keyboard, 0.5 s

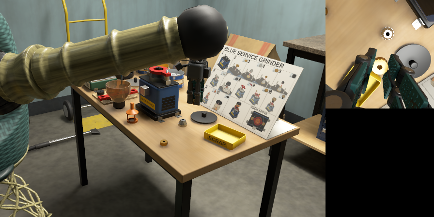R 138 479 1153, 0 100 0, 40 1 91, 23. Base. Camera 611, 1 41 91, 100 -2 0

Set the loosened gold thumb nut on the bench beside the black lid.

> d7 f89 s8 e15 x3
